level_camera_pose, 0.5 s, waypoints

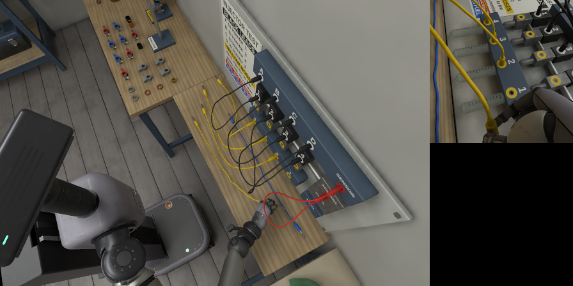R 131 929 133, 65 68 33, 23 -59 78, 3, tips 13 28 104, 14 50 105, 6 37 54, -8 36 48. Base. Camera 1819, -8 92 38, 100 8 0
R533732283565568533523441578003t500500500i500500500m500500500r500500500 B500500500

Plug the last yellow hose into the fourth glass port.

R534727294549558565492429570000t500505499i500495499r500499501
